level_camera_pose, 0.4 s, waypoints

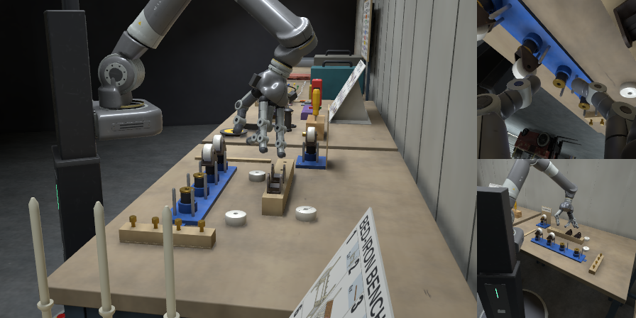R 18 276 1292, -47 88 2, 50 28 -82, 41, tips 0 -34 176, 30 123 158, 0 31 178, -30 120 161. Base. Camera 443, 0 26 97, 100 1 0
R504569573453588502550528418041t500500500i500500500m500500500r500500500 B500500500

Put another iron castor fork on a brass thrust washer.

R518572566486599500590513459045t500498500i500502498m500502501r500505496
